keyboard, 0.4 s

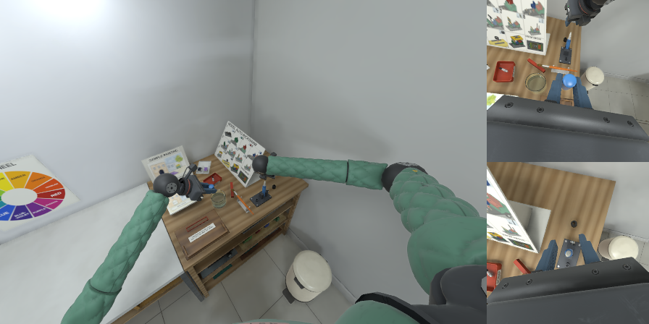R 142 741 687, 28 84 46, 89 -4 -46, 42. L -138 629 500, 66 62 42, 54 0 -84, 21. Base. Camera 930, 0 68 73, 100 0 0

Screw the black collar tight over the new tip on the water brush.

R> d35 f37 w35 k14 q8 j4 L> d1 x9
